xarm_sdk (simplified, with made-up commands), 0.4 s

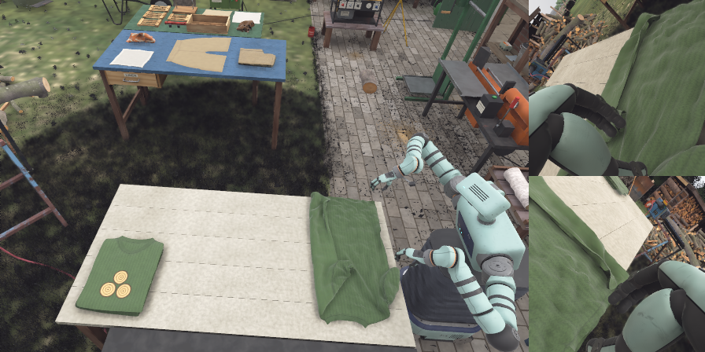R 547 -206 151, 14 1 -99, 99 8 14, 40, tips 13 13 104, 18 65 105, 4 65 105. L 513 200 163, 8 -5 -100, -86 50 -9, 39, tips 13 -14 104, 18 -65 105, 3 -66 105. Base. Camera 1108 909 1372, 1 -69 -73, -100 -6 4
right.set_servo_cartesian([547.3, -205.8, 151.4, 172.0, 0.3, 94.8])
right.set_gripper_position(419)
right.move_thumb(12.7, 13.0, 104.3)
right.move_index(17.6, 65.3, 105.5)
right.move_middle(3.5, 65.4, 105.5)
left.set_servo_cartesian([513.5, 199.9, 162.6, -174.9, -0.2, -120.0])
left.set_gripper_position(413)
left.move_thumb(12.8, -13.6, 104.3)
left.move_index(18.0, -65.2, 105.1)
left.move_middle(3.5, -65.5, 105.2)
base.move(0.0, 0.0, 0.0)

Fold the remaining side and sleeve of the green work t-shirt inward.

right.set_servo_cartesian([544.6, -205.6, 145.6, 172.4, 0.5, 94.4])
right.set_gripper_position(423)
right.move_thumb(12.2, 13.3, 104.3)
right.move_index(17.6, 65.5, 105.5)
right.move_middle(3.6, 64.7, 105.4)
left.set_servo_cartesian([511.5, 197.6, 156.7, -175.4, 0.1, -124.7])
left.set_gripper_position(424)
left.move_thumb(12.9, -13.4, 104.4)
left.move_index(17.9, -64.6, 105.1)
left.move_middle(3.5, -65.6, 105.1)
